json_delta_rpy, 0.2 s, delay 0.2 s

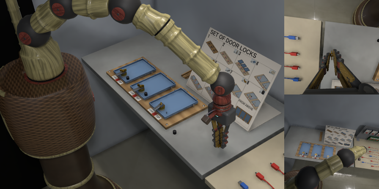R 600 -484 883, 1 0 -100, -39 92 0, 11. Base. Camera 86 -1443 1959, 19 77 -61, 95 -31 -10

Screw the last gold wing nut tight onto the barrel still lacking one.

{"arm": {"position": {"x": -15.7, "y": 41.5, "z": 9.9}, "rotation": {"roll": -0.3, "pitch": -0.4, "yaw": 17.0}, "grip": 0.00}}
